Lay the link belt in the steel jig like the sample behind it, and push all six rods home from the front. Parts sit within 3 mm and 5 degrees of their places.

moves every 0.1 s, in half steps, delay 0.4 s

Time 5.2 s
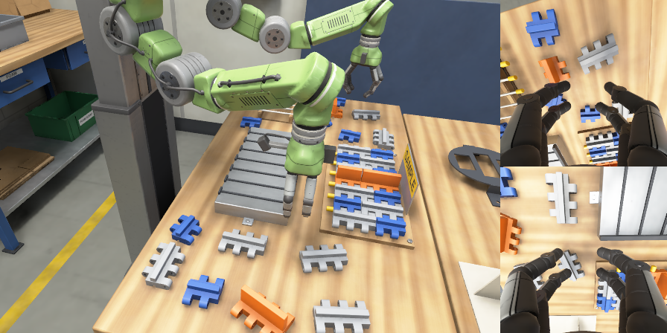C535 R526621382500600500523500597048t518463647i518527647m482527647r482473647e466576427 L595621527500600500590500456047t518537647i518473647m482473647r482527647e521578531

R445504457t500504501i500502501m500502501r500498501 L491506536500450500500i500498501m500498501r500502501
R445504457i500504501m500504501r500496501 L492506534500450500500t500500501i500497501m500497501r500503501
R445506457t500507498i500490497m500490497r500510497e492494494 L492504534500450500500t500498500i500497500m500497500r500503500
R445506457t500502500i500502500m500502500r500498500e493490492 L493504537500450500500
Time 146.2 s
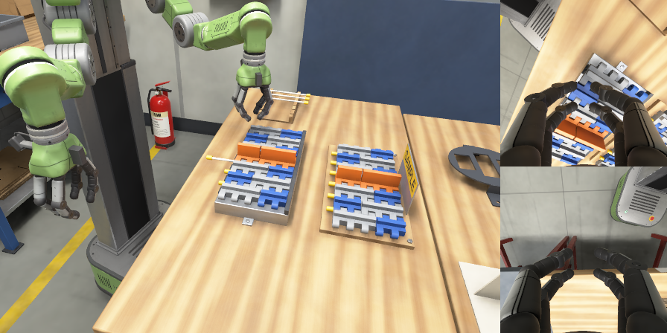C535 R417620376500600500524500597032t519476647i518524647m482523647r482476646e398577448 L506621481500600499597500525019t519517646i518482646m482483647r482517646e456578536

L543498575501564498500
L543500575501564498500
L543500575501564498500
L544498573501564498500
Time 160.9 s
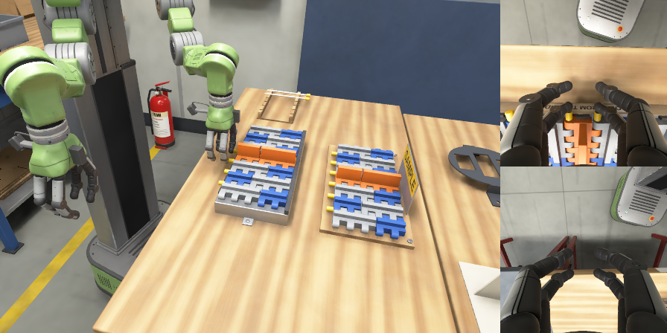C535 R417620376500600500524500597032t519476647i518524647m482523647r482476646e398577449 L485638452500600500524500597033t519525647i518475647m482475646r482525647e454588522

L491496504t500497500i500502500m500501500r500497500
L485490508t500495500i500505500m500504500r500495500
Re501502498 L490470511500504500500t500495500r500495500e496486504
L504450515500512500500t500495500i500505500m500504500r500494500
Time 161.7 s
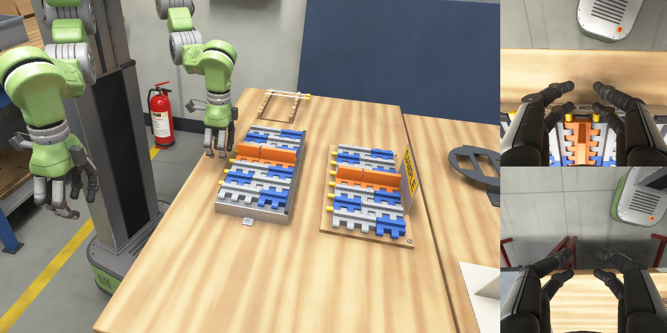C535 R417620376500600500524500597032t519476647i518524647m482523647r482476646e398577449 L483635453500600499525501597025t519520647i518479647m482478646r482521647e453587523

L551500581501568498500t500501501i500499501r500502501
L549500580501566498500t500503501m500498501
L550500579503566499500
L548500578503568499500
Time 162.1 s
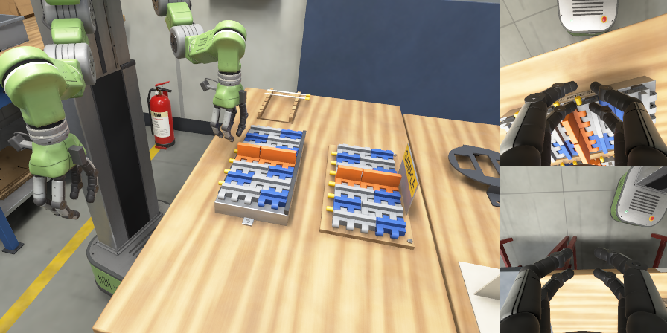C535 R417620376500600500524500597032t519476647i518524647m482523647r482476646e398577448 L490628464500600499558501582016t519516646i518484646m482482646r482516646e454585530

L547500580501568498500
L549500580501568498500
L549500580503568499500
L549500580503568499500
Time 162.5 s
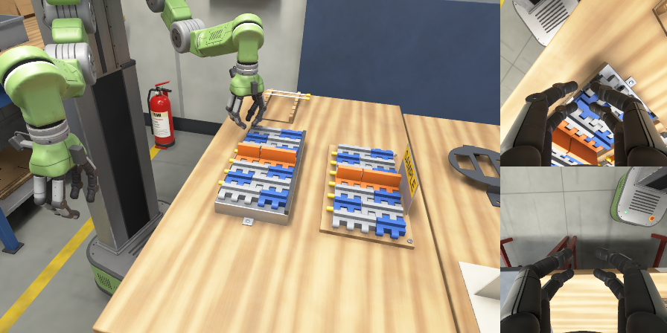C535 R417620376500600500524500597032t519476647i518524647m482523647r482476646e398577448 L502628482500600499590500543018t518517647i518483646m482483646r482517647e453583539

L547498580500566500500
L547498580501566498500
L547500580501568498500
L547500580501568498500
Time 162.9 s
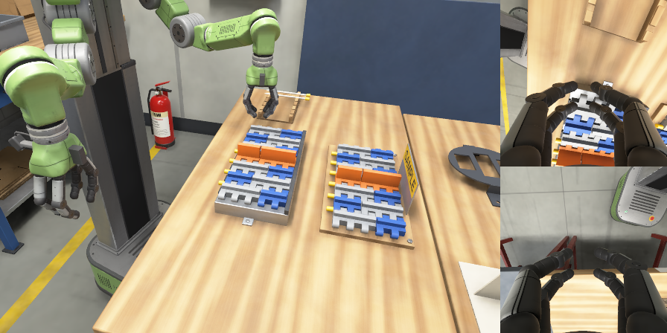C535 R417620376500600500524500597032t519476647i518524647m482523647r482476646e398577448 L513628499500600500600500493018t518517647i518483646m482483646r482517647e453580545

L548498578501568498500
L548498578503568499500
L547498580503568499500
L547498580501568498500
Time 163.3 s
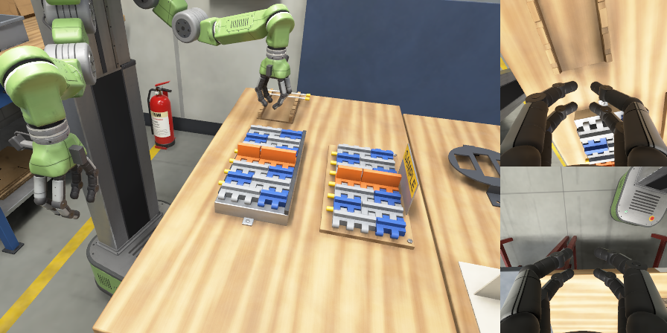C535 R417620376500600500524500597032t519476647i518524647m482523647r482476646e398577448 L523628516500600499583500445018t518518647i518483646m482483646r482517647e454577549

L548500578501566498500
L548502578501566498500
L545508576500566500500
L541514570500560500500
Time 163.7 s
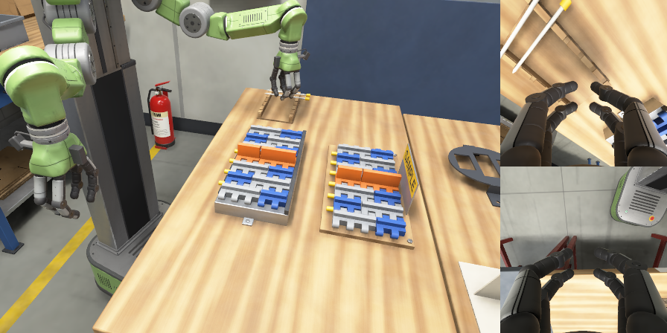C535 R417620377500600500524500597032t519476647i518524647m482523647r482476646e398577448 L534628534499600500545500411018t518517647i518483646m482483646r482517647e460573551

L530526548501542498500
L514532525501522498500
L503520508501508498500
hold
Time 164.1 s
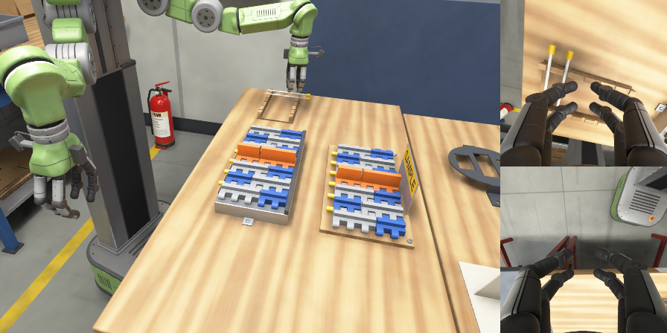C535 R417620377500600500524500597032t519476647i518524647m482523647r482476646e398577448 L545629551499600500496500400018t518518647i518483646m482483646r482517647e469570554

L496500500
hold
hold
hold
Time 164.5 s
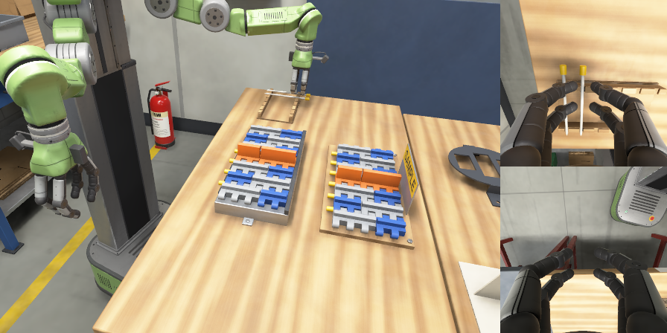C535 R417620377500600500524500597032t519476647i518524647m482523647r482476646e398577448 L550635558499600500476500403018t518517647i518483646m482483646r482517647e473570556

L500498500
hold
hold
hold
L498516504500502500500
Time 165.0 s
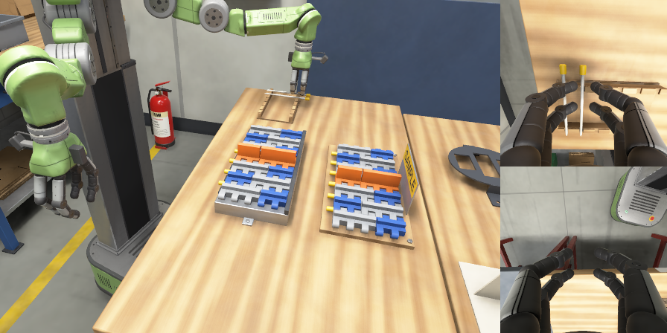C535 R417620377500600500524500597032t519476647i518524647m482523647r482476646e398577448 L549635558500600500476500403018t518517647i518483646m482483646r482517647e472571556

L499532506
L498534504
L499528502
L497516501
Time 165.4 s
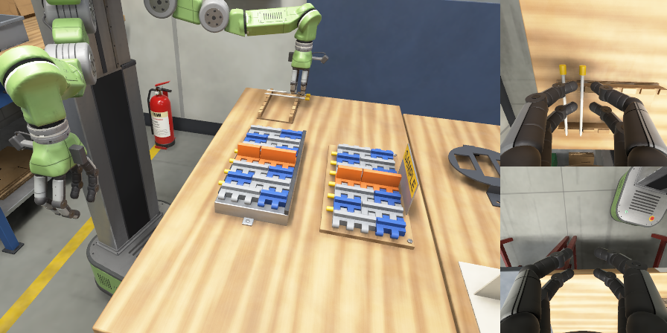C535 R417620377500600500524500597032t519476647i518524647m482523647r482476646e398577448 L550635557500600500476500403018t518517647i518483646m482483646r482517647e473571556

hold
hold
hold
Lt500497500i500502500m500502500r500497500
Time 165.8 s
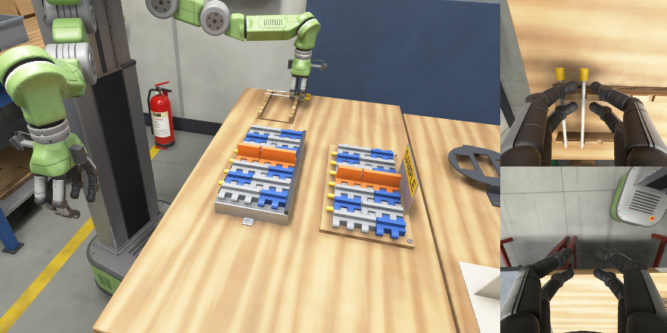C535 R417620377500600500524500597032t519476647i518524647m482523647r482476646e398577448 L550642558499600500475500403018t518517647i518483646m482483646r482517647e473573556

Lt500495500i500505500m500504500r500495500
Lt500495500r500495500
Lt500495500i500505500m500504500r500495500
Lt500495500i500505500m500504500r500495500
Lt500495500i500505500m500504500r500495500
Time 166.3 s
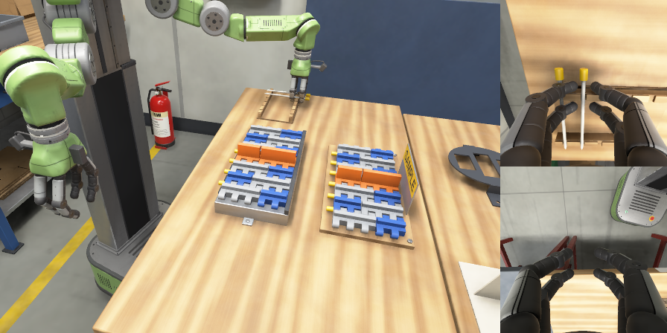C535 R417620377500600500524500597032t519476647i518524647m482523647r482476646e398577448 L549642558500600500475500403017t518517647i518483646m482483646r482517647e473573556

Lt500495500i500505500m500504500r500494500
Lt500501500i500500499m500505500r500494500
Lt500497499i500505498m500503499r500496498
Lt500494497i500510496m500507497r500492496
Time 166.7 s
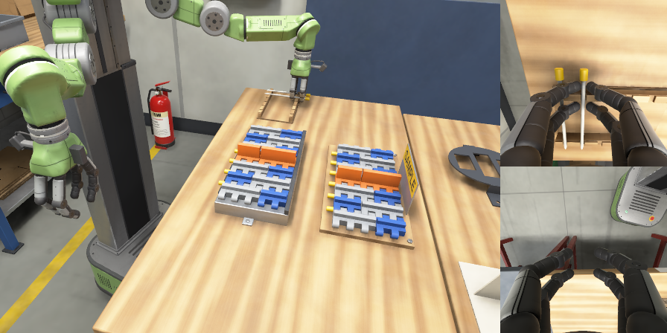C535 R417620377500600500524500597032t519476647i518524647m482523647r482476646e398577448 L550642558500600500475500403005t518510647i518489647m482488646r482511647e473573556

Li500509496m500507496
hold
Li500508497
hold
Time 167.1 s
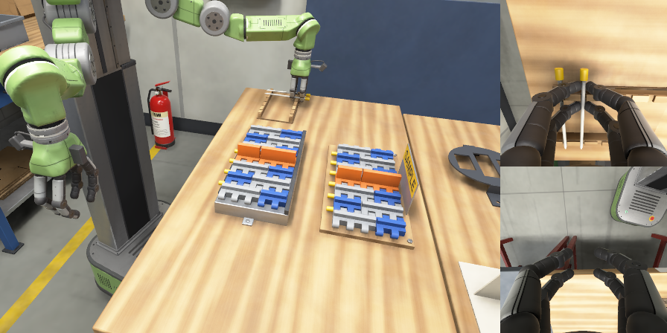C535 R417620377500600500524500597032t519476647i518524647m482523647r482476646e398577448 L550642558500600500475500403003t518509647i518490647m482490647r482508648e473573556

hold
L499474502
L498450499498498499500
L491444482498486499500
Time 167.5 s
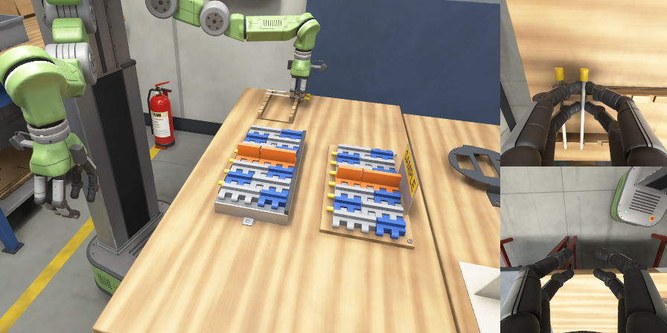C535 R417620377500600500524500597032t519476647i518524647m482523647r482476646e398577448 L550642558500600500475500403001t518508647i518491646m482490646r482508647e473573556

L482452464500470500500
L472470444502454501500
L466488429500442500500
L462496425500438500500
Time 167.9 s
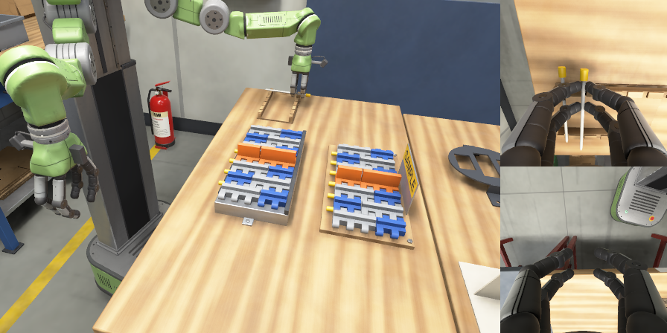C535 R417620377500600500524500597032t519476647i518524647m482523647r482476646e398577448 L550637558500600500476500403001t518508647i518491647m482490646r482508647e472572556

L462498425499436502500
L462500425499436502500
L461500427497436501500
L456500431498436499500
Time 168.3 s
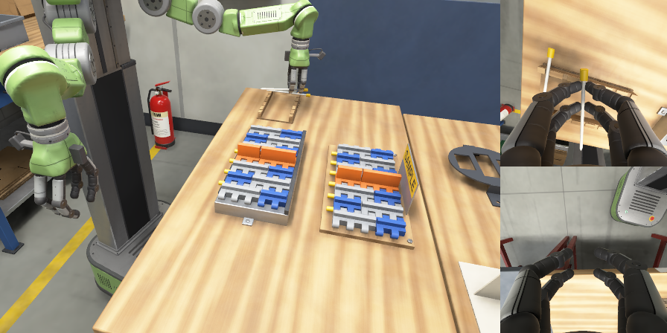C535 R417620377500600500524500597032t519476647i518524647m482523647r482476646e398577448 L544630546501600500508500400001t518508647i518491647m482490646r482508647e467572553

L452500436500436500500
L446500437499436502500
L445498441497436501500
L441500444497436501500
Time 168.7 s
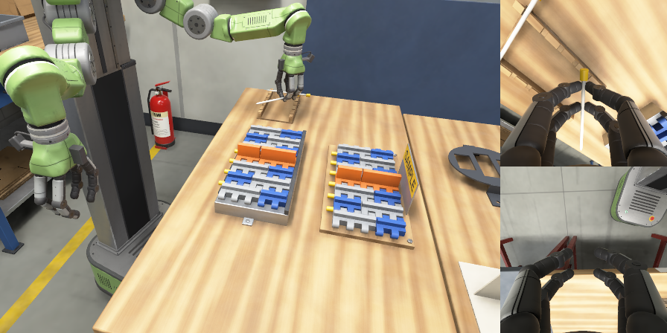C535 R417620376500600500524500597032t519476647i518524647m482523647r482476646e398577448 L536630529500600500554500416001t518508647i518491647m482490646r482508647e462575549

L439500447499436502500
L435500452499436502500
L431500454500436500500
L428500455499436502500
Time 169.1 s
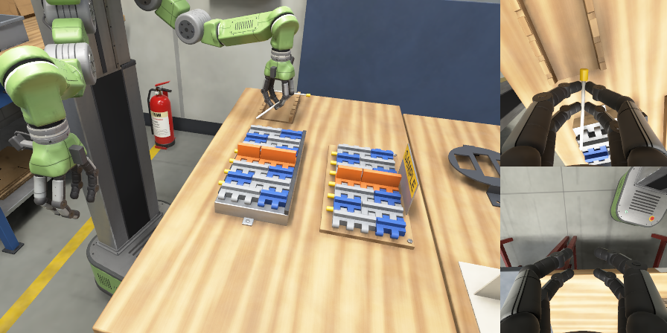C535 R417620376500600500524500597032t519476647i518524647m482523647r482476646e398577448 L525630515501600500587500451001t518508647i518491647m482490646r482508647e455579548

L428500455499434502500
L428500455499434502500
L428500455497436501500
L428498457497436501500
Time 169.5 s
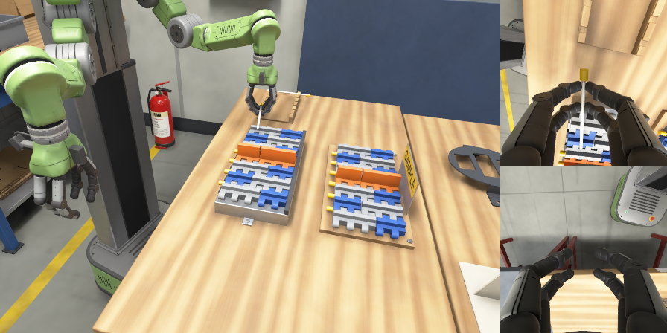C535 R417620376500600500524500597032t519476647i518524647m482523647r482476646e398577448 L510630503501600501600499498001t518508647i518491647m482490646r482508647e449583548

L428498457499436502500
L430500456499436502500
L430500456499436502500
L428500455499436502500
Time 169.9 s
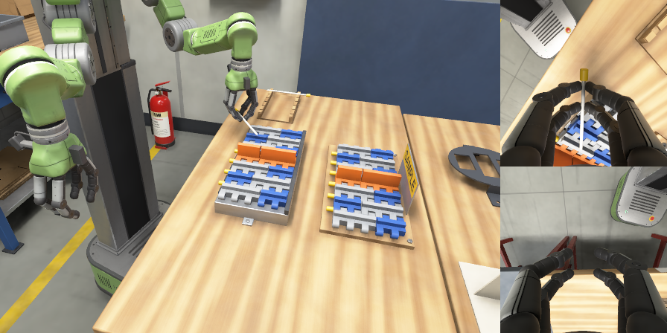C535 R417620376500600500524500597032t519476647i518524647m482523647r482476646e398577448 L494630493501600500589499546001t518508647i518491647m482490646r482508647e445586549

L431502459500440500500
L448512470499454502500
L469526482497470501500
L486534493497486501500
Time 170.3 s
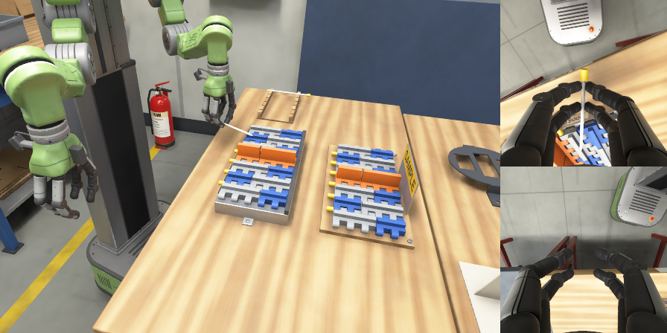C535 R417620376500600500524500597032t519476647i518524647m482523647r482476646e398577448 L479630483500600500557499582001t518508647i518491647m482490646r482508647e443590548

L496534500
L498522504
hold
hold
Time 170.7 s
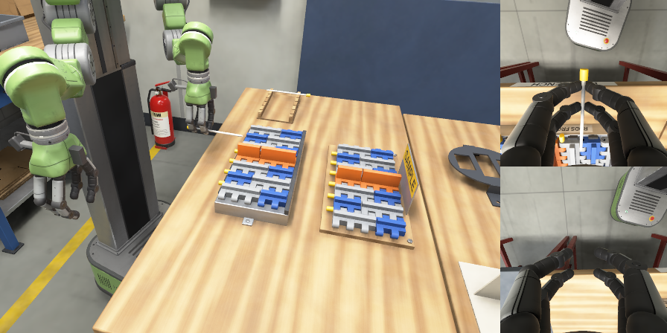C535 R417620376500600500524500597032t519476647i518524647m482523647r482476646e398577448 L467633475501600501525499597001t518508647i518491647m482490646r482508647e443593545

hold
hold
hold
L501498503
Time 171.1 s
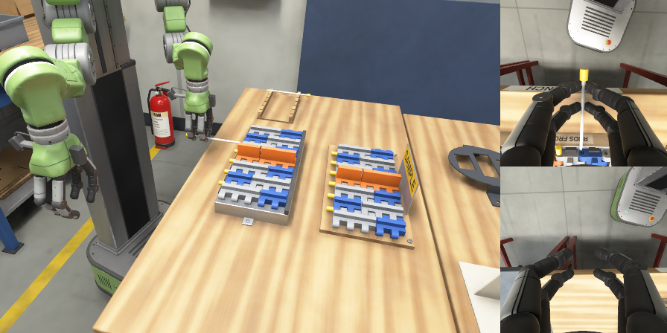C535 R417620376500600500524500597032t519476647i518524647m482523647r482476646e398577448 L467639475500600500524500597001t518508647i518491647m482490646r482508647e443595546

hold
L500498504
hold
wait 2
L501502503500498500500
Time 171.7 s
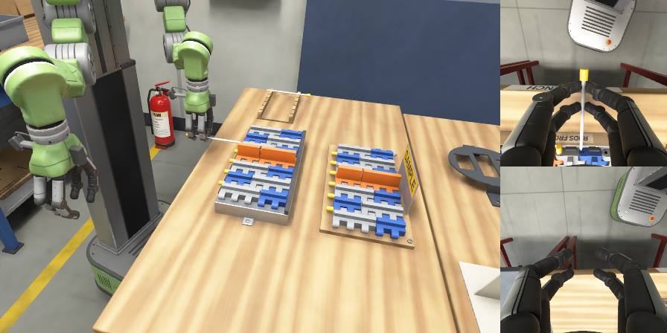C535 R417620376500600500524500597032t519476647i518524647m482523647r482476646e398577448 L467638475500600500524500597001t518508647i518491647m482490646r482508647e443595546

L505502503500496500500
L511500501
L517500497
L521500497
L521500499
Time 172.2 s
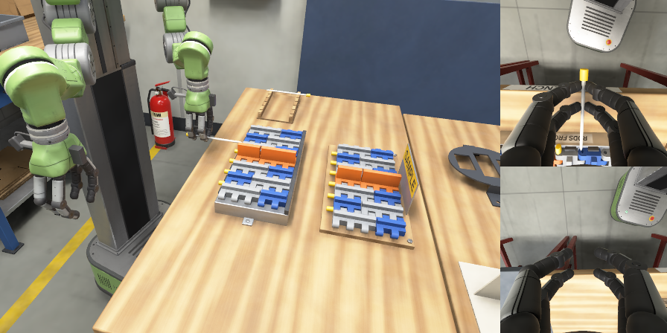C535 R417620376500600500524500597032t519476647i518524647m482523647r482476646e398577448 L467639475500600500523500597001t518508647i518491647m482490646r482508647e443595546

hold
L504498502
hold
hold
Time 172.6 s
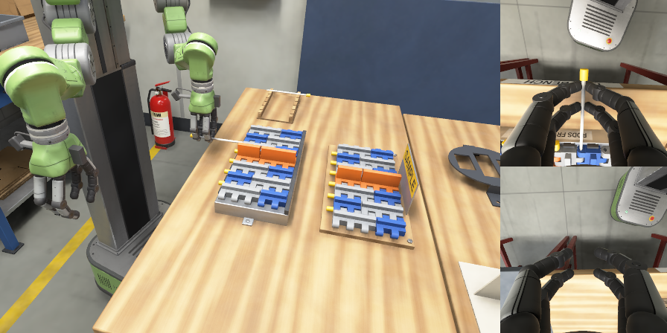C535 R417620376500600500524500597032t519476647i518524647m482523647r482476646e398577448 L471639474500600500522500598001t518508647i518491647m482490646r482508647e444595544

L514500498
L532500494
L542500492
L545498491
